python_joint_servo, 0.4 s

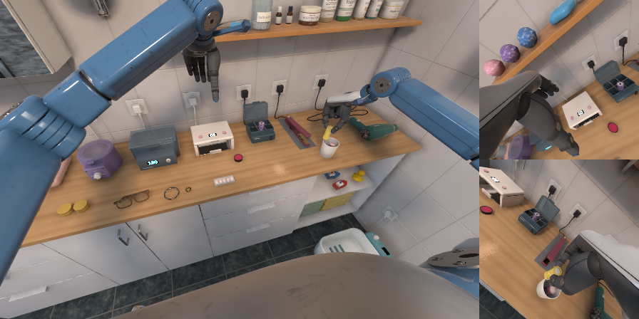R joints 20 73 -11 99 74 -64 2, 698 -610 181, 0 0 -100, 98 17 0, 9, tips 22 45 176, 23 85 177, 9 64 89, -15 60 80, -31 59 73. L joints 86 7 -65 81 46 -98 62, 825 -119 374, 0 0 -100, -100 0 0, 136, tips 22 15 175, 30 -149 177, 6 -149 178, -18 -150 173, -40 -147 146. Torso joints 417. Camera 136 -28 692, 67 -19 -72, -28 -96 0
right.servo_j([0.343, 1.281, -0.190, 1.722, 1.297, -1.125, 0.028])
right.gripper.move(0.009)
right.move_thumb(0.022, 0.045, 0.176)
right.move_index(0.023, 0.085, 0.177)
right.move_middle(0.009, 0.064, 0.089)
right.move_ring(-0.015, 0.060, 0.080)
right.move_little(-0.031, 0.059, 0.073)
left.servo_j([1.498, 0.114, -1.134, 1.420, 0.804, -1.719, 1.084])
left.gripper.move(0.136)
left.move_thumb(0.022, 0.015, 0.175)
left.move_index(0.030, -0.149, 0.177)
left.move_middle(0.006, -0.149, 0.178)
left.move_ring(-0.018, -0.150, 0.173)
left.move_little(-0.040, -0.147, 0.146)
torso.move(0.417)

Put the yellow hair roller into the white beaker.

right.servo_j([0.332, 1.291, -0.178, 1.670, 1.325, -1.111, -0.031])
right.gripper.move(0.000)
right.move_thumb(0.023, 0.056, 0.173)
right.move_index(0.024, 0.076, 0.175)
right.move_little(-0.030, 0.059, 0.073)
